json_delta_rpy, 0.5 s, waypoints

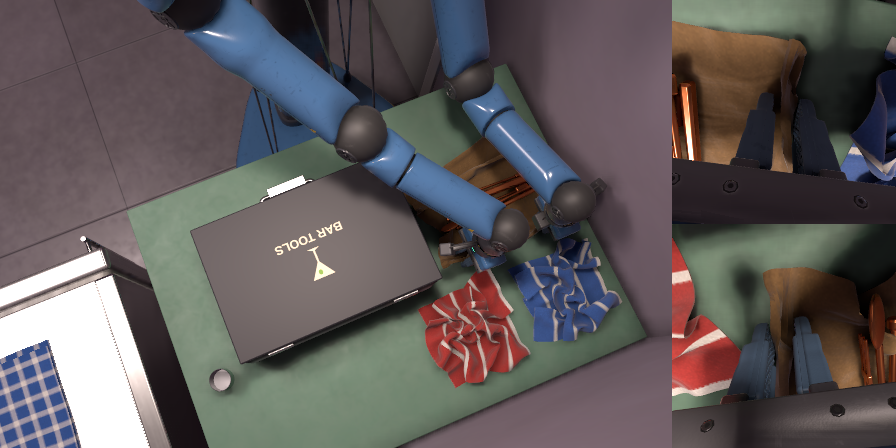R 558 137 15, -2 -15 -99, -100 -2 2, 20. L 555 331 14, -2 12 -99, 100 1 -2, 20. Base. Camera 674 -210 1339, -21 8 -97, 37 93 0

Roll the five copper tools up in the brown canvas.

{"right": {"position": {"x": -6.2, "y": -0.3, "z": -2.3}, "rotation": {"roll": -0.2, "pitch": 0.1, "yaw": 0.0}, "grip": 0.12}, "left": {"position": {"x": -6.0, "y": 0.1, "z": -2.4}, "rotation": {"roll": 0.1, "pitch": 0.3, "yaw": 0.0}, "grip": 0.12}, "base": {"forward": -0.2, "left": 0.0, "turn_left": 0.0}}
